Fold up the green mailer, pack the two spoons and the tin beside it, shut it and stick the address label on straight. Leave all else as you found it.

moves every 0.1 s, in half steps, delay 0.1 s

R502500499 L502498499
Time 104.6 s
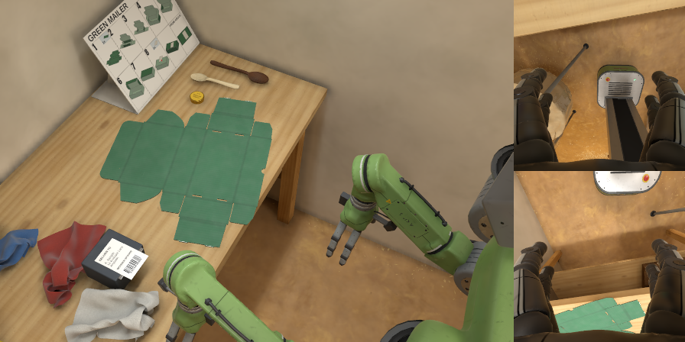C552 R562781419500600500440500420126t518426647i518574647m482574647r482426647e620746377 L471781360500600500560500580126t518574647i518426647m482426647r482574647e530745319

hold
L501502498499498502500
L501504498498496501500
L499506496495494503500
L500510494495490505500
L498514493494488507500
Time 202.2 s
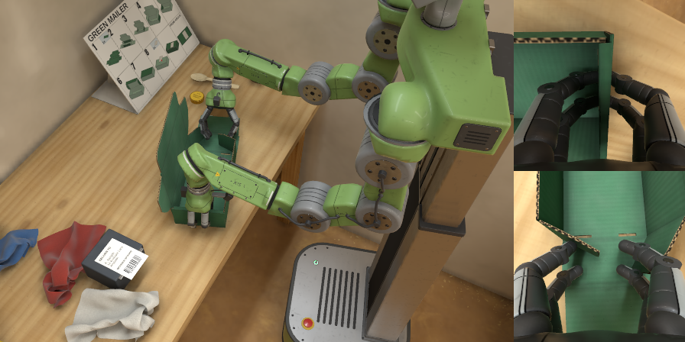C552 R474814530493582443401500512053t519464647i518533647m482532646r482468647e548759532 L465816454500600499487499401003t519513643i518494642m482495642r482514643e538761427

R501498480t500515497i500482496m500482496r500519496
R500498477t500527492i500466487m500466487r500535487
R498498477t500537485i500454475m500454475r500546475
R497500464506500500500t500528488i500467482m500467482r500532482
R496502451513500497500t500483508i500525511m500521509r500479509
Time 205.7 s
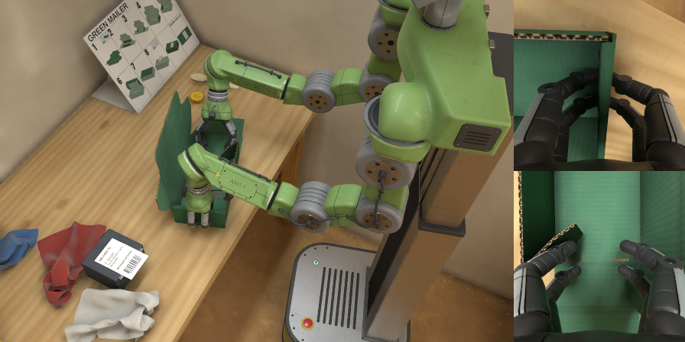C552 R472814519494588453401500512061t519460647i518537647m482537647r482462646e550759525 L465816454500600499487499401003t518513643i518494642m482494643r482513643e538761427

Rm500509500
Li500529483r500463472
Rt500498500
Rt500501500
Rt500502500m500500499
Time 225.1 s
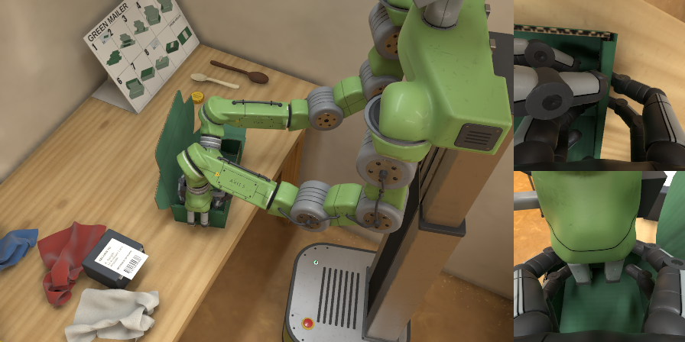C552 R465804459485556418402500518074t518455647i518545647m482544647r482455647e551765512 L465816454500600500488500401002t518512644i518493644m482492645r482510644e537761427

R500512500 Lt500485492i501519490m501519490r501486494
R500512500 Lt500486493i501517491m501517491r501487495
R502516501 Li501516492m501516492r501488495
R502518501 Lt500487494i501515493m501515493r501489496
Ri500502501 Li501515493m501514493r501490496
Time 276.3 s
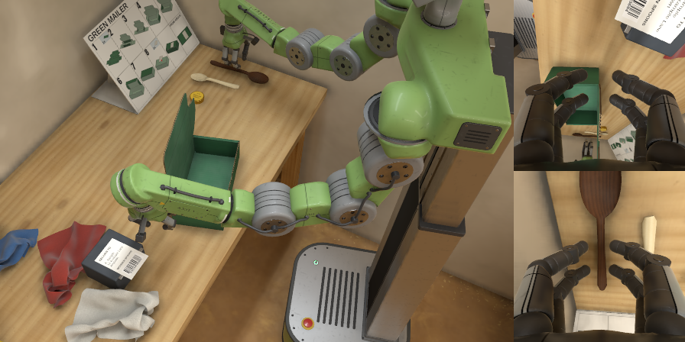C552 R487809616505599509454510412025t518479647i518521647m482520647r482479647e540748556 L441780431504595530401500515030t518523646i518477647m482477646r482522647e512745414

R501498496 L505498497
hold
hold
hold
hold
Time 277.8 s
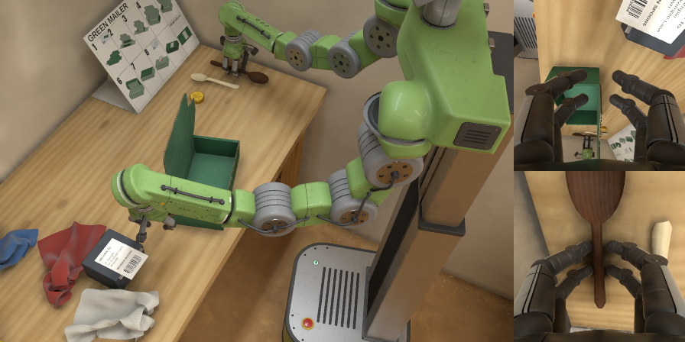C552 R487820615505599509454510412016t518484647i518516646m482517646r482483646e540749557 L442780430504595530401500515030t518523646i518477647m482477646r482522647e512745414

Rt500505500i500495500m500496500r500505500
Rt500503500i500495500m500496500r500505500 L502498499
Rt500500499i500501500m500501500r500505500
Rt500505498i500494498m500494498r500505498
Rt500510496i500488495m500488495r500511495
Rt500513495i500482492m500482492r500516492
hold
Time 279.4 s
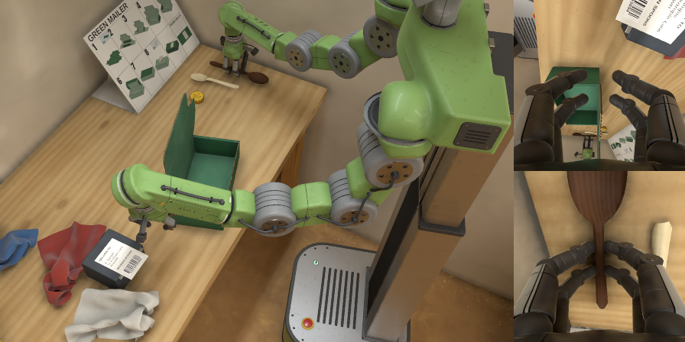C552 R487820615505599509455511412008t518489646i518512646m482514646r482489646e540750557 L442780430504595530401500515030t518523646i518477647m482477646r482522647e512745414

hold
hold
R502482499
R502466499
R502442499
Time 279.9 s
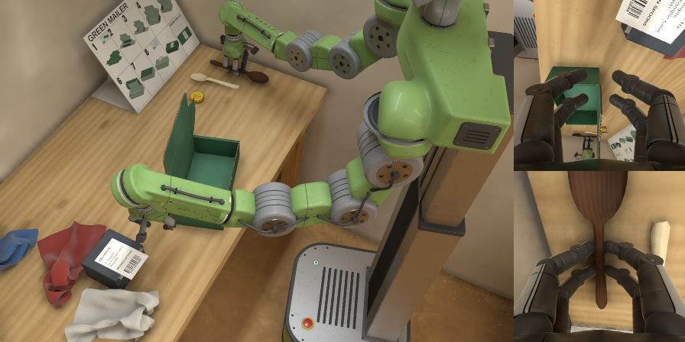C552 R487817616505599509455511412008t518489646i518512646m482513646r482489646e540750556 L442780430504595530401500515030t518523646i518477647m482477646r482522647e512745414

R503428488500504500500
R495430447499526504500
R489450400497552505500
R487460375497564505500
R487462368497566505500
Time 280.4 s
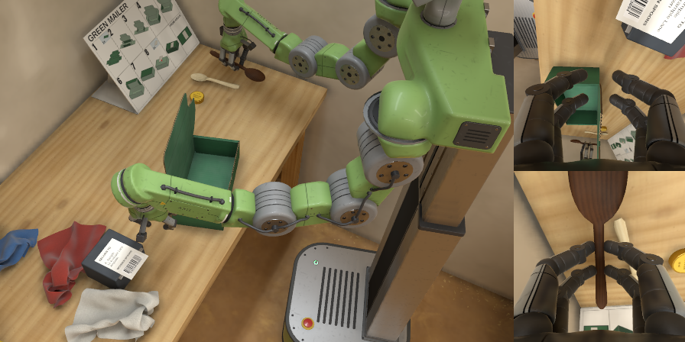C552 R486804606504600509439509421008t518489646i518512646m482513646r482489646e542750550 L442780431504595530401500515030t518523646i518477647m482477646r482522647e512745414

R487464368495568505500
R487468368495568505500
R487474368493568504500
R487480366493568504500e516490448
R489484367493568504500
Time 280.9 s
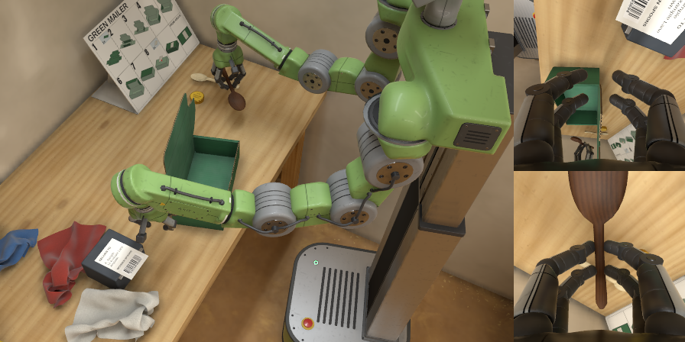C552 R481795569501600504403502474008t518489646i518512646m482513646r482489646e548749534 L442780430504595530401500515030t518523646i518477647m482477646r482522647e512745414

R490490365493566502500
R490496365493560502500
R490502365494550500500
R488506365496530501500
R485508366
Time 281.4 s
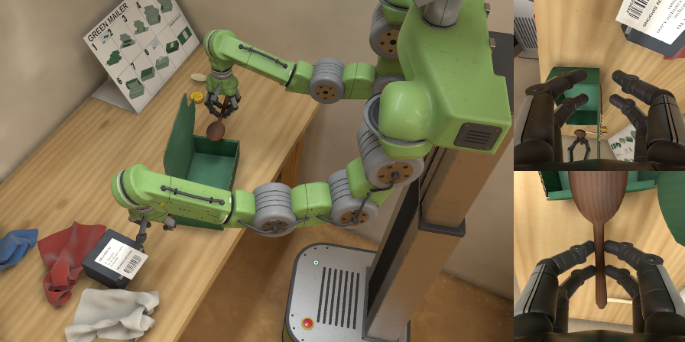C552 R478793535500600501403500525008t518489646i518512646m482513646r482489646e552746521 L442780430504595530401500515030t518523646i518477647m482477646r482522647e512745414

R481508367
R477508368e473496462
R470506370e461494459
R466504375e455490457
R469502399e458486462
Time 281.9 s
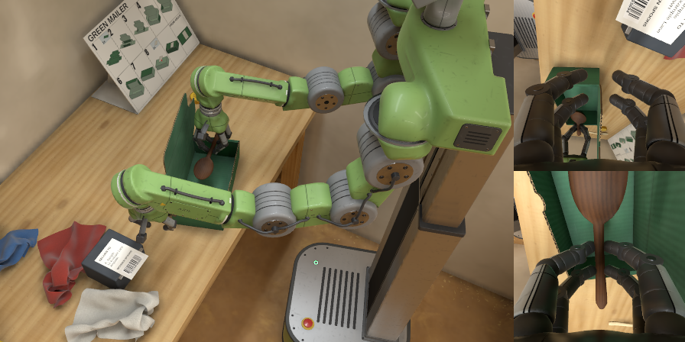C552 R472795504500600501404500527008t518489646i518512646m482513646r482489646e548745510 L442780430504595530401500515030t518523646i518477647m482477646r482522647e512745414

R478500426e466488471
R490498460e481494485
Re491498496
hold
hold
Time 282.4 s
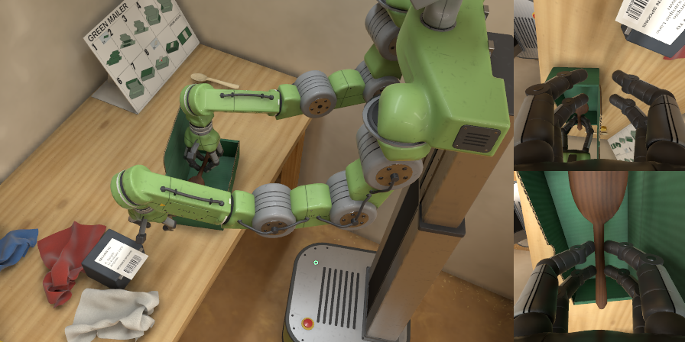C552 R466796487500600500404500527008t518489646i518512646m482513646r482489646e542742504 L441780430504595530401500515030t518523646i518477647m482477646r482522647e512745414

hold
hold
R501500502
hold
R503500503
L504498501
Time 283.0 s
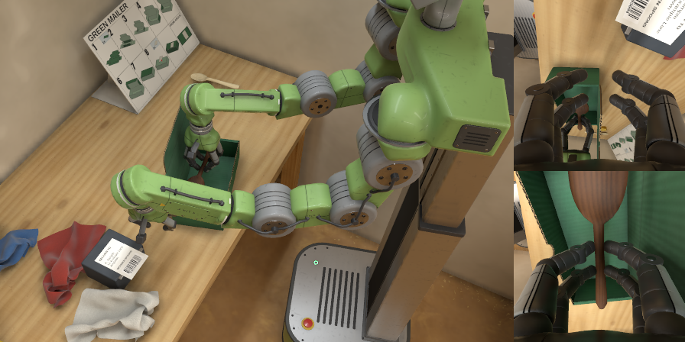C552 R466796488500600500404500527008t518489646i518512646m482513646r482489646e542742504 L441780430504595530401500515030t518523646i518477647m482477646r482522647e512745414

hold
hold
R500530500
R498562501498498499500
R499578502
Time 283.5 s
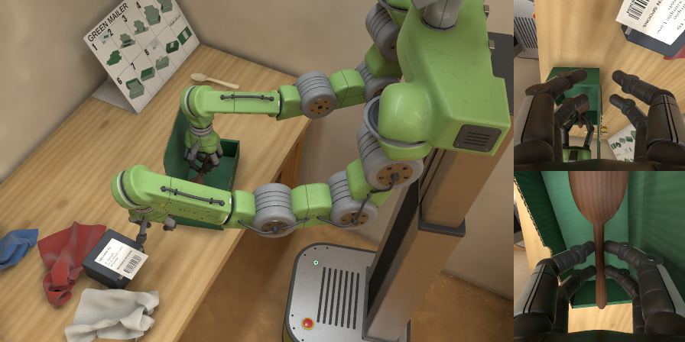C552 R466800488500600500404500527008t518489646i518512646m482513646r482489646e542743504 L442780430504595530401500515030t518523646i518477647m482477646r482522647e512745414

R501574502
R504564501
R504550501
R502534501i500482492m500485494r500514494
R502524501t500509496i500487494m500489496r500511496
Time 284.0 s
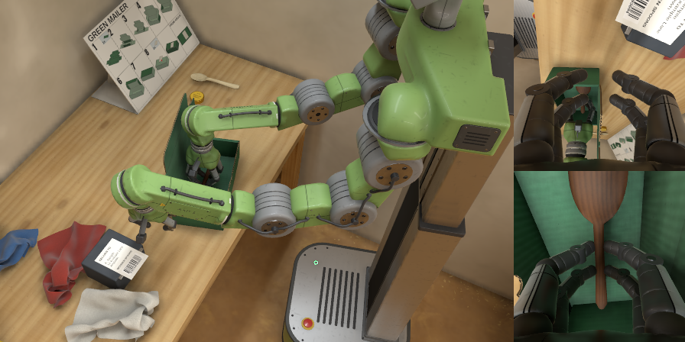C552 R466817488501600499403501526008t518489646i518512646m482513646r482489646e542750504 L442780430504595530401500515030t518523646i518477647m482477646r482522647e512745414

R502512501t500503499i500495498m500496499r500504499
Rt500499500i500501500m500501500r500499500
Rt500499500i500501500m500501500r500499500
Rt500498500i500501500m500502500r500498500
Rt500497500i500502500m500502500r500498500
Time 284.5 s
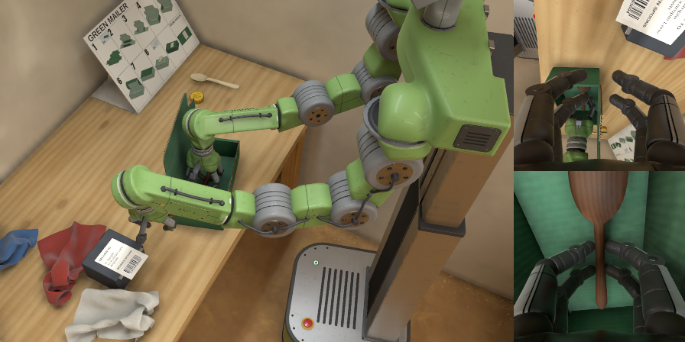C552 R466819488500600499403500526012t518487647i518515647m482515646r482487646e542751504 L442780430504595530401500515030t518523646i518477647m482477646r482522647e512745414

Rt500496500i500503500m500503500r500496500
Rr500497500
Rt500498500m500501500
Rt500499500
Rt500499500r500499500
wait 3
R501496502
R501484502
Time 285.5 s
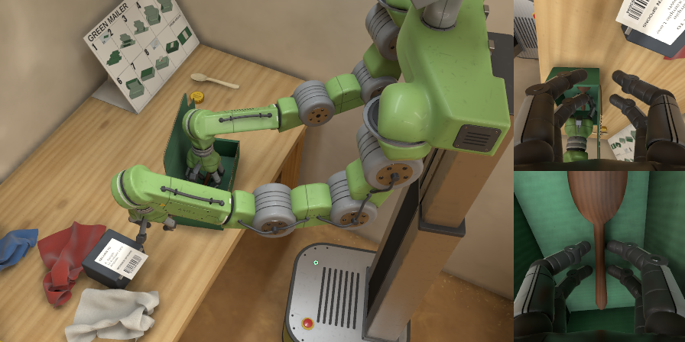C552 R466819488500600499403500526020t518482647i518518647m482518646r482482646e542751504 L442780430504595530401500515030t518523646i518477647m482477646r482522647e512745414

R502466501
R504440501
R504416501
R504404501e492464498
R504408509t500497500i500503500m500502500r500497500e492468500
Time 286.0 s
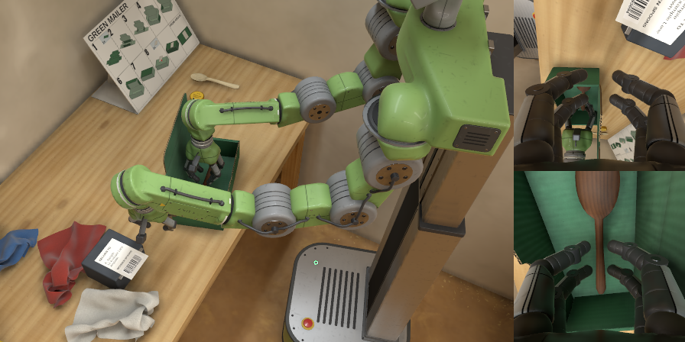C552 R466808488499600499403500526020t518482647i518518647m482518646r482482646e542747504 L442780430504595530401500515030t518523646i518477647m482477646r482522647e512745414

R517442552m500503500
R532478599501498498500r500497500
R541498628501482498500
R539496634502464499500
R535494633502448499500
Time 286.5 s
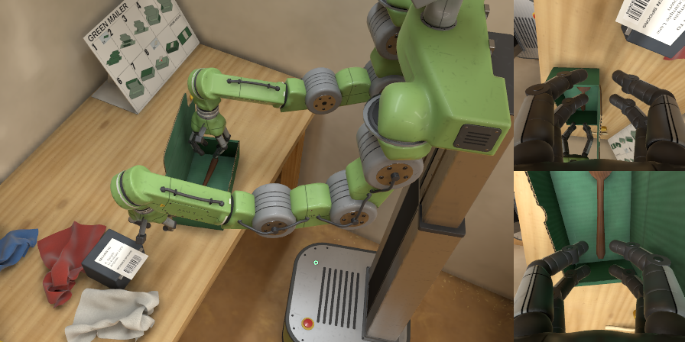C552 R470795501499600499403500524025t518479647i518520647m482521646r482480646e548745511 L441780430504595530401500515030t518523646i518477647m482477646r482522647e512745414

R530490632502440499500
R523490632500438500500e502518542 Le498498501
R519492633502438501500
R515496634502436499500
R508500634502436499500
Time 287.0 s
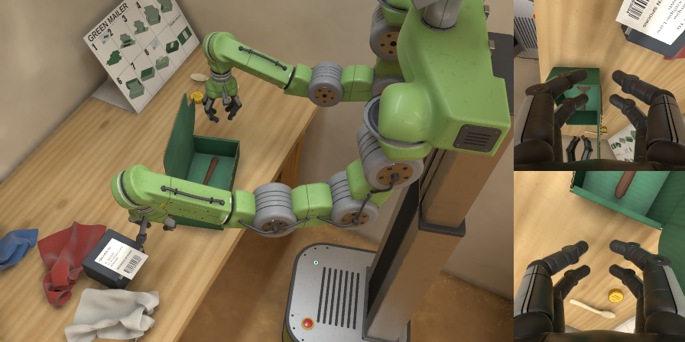C552 R478793538499600499404499471026t518479647i518521647m482521646r482479646e551749521 L442780430504595530401500515030t518523646i518477647m482477646r482522647e512745414

R502512635502438501500
R496520633502438501500
R487530629504436501500
R480538625504436501500
R476546622504438501500
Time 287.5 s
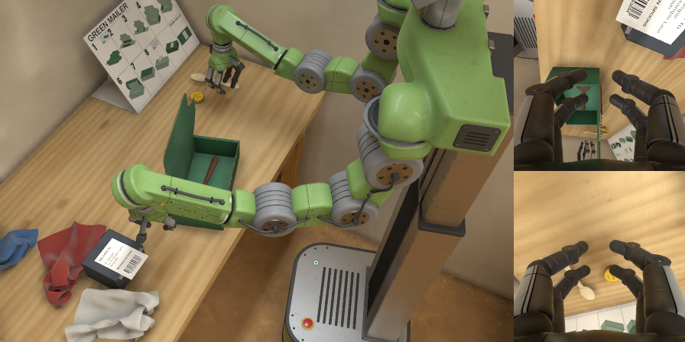C552 R477797572501600499435499424026t518479647i518521647m482521646r482479646e543751536 L442780430504595530401499515030t518523646i518477647m482477646r482522647e512745414

R474548615501442502500
R478542593503460503500
R484530568503480503500
R493516535
R499502512
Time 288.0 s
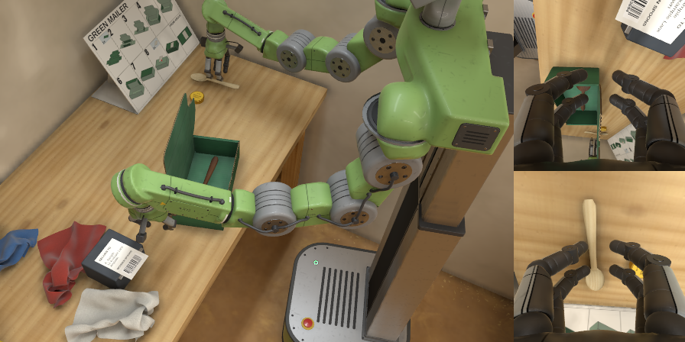C552 R471808598501600498470499404026t518479647i518521647m482521646r482479646e533745553 L441780430504595530401500515030t518523646i518477647m482477646r482522647e513745414

hold
hold
hold
hold
R501500498
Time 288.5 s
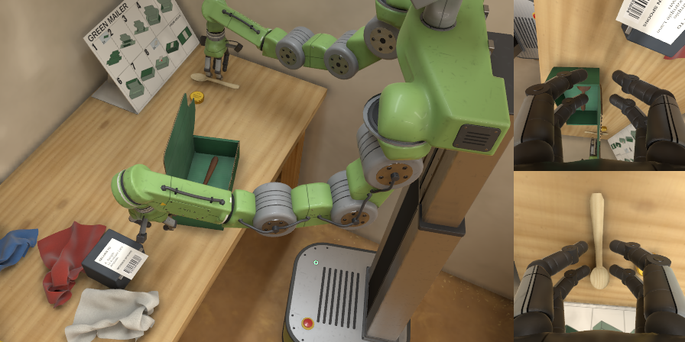C552 R471809600500600500471500404026t518479647i518521647m482521646r482479646e533745553 L442780430504595530401500515030t518523646i518477647m482477646r482522647e513745414

R501500496
hold
hold
hold
R502522501
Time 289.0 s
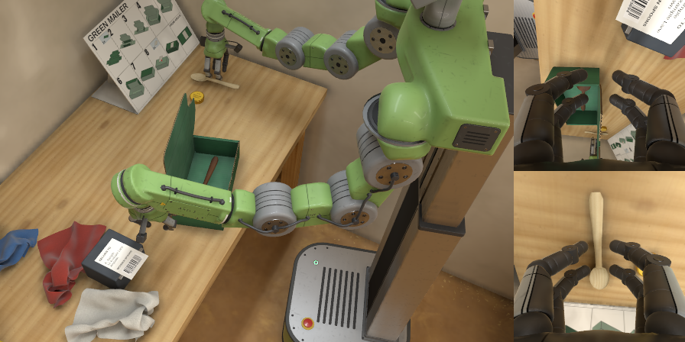C552 R471809600500600500471500404026t518479647i518521647m482521646r482479646e533745553 L442780430504595530401500515030t518523646i518477647m482477646r482522647e512745414

R504546501
R504550501
R502538499t500502500i500498500m500498500r500502500
R501522498t500503499i500495499m500496499r500504499
R503512497t500507498i500490497m500491498r500509498
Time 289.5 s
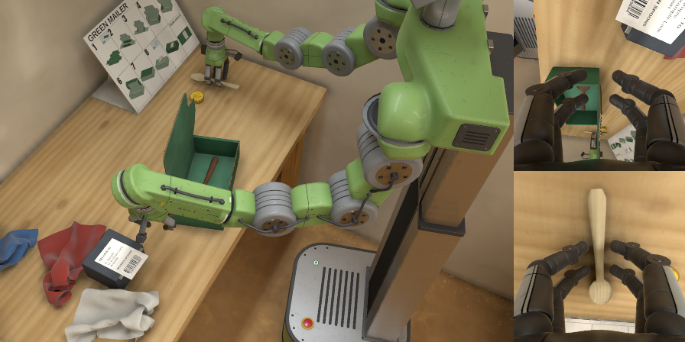C552 R471818600500600499471500404025t518479647i518521647m482521646r482479646e532746554 L442780430504595530401500515030t518523646i518477647m482477646r482522647e512745414

Rt500504500i500496500m500497500r500504500
Rt500503501i500497501m500497501r500503501
Rt500503501i500498501m500498501r500502501
Rt500504500i500496500r500504500
Rt501500500i500499500m500495500r500505500
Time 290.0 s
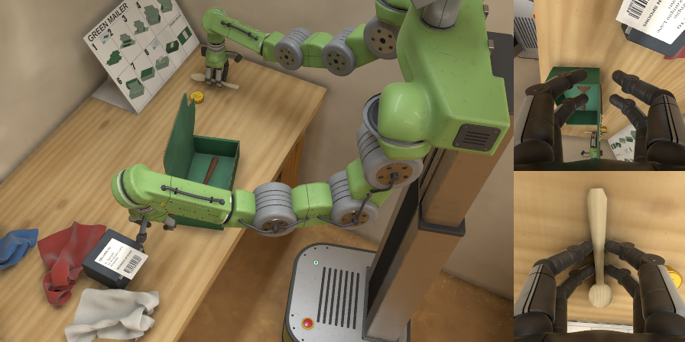C552 R471820600500600500471500404013t518485647i518514647m482514646r482486647e532746554 L442780430504595530401500515030t518523646i518477647m482477646r482522647e513745414

Rr500502500
Rt500505498i500493497m500495498r500505498
Rt500510496i500487495m500490495r500511495
Rt499514494i500482492m500485492r500517492
Rt500512495m500485493
Rr500515493
R502498499
hold
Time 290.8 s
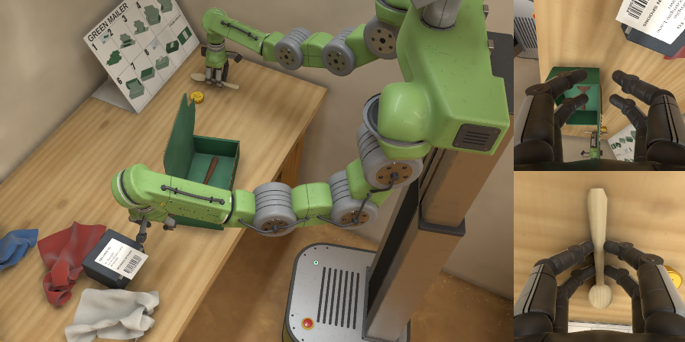C552 R471820600500600500471500404010t519487646i518513646m482512646r482488646e532746554 L442780430504595530401500515030t518523646i518477647m482477646r482522647e512745414

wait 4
R504496499
hold
hold
hold
R503484497
R503466497
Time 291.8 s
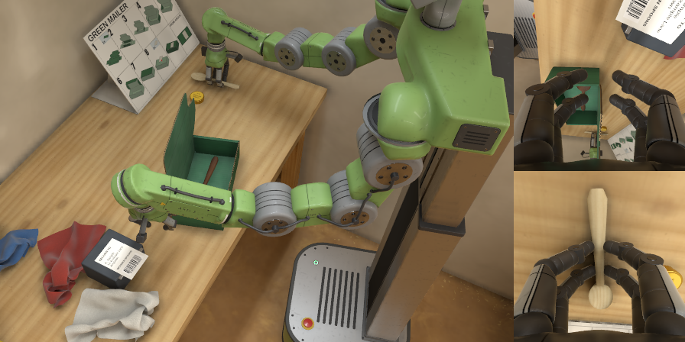C552 R471820600500600500471500404009t519487646i518513646m482512646r482488646e532746554 L442780430504595530401500515030t518523646i518477647m482477646r482522647e512745414

R502442499
R504426493500496500500
R514432462499472498500
R525448428500444494500
R530460409498430493500
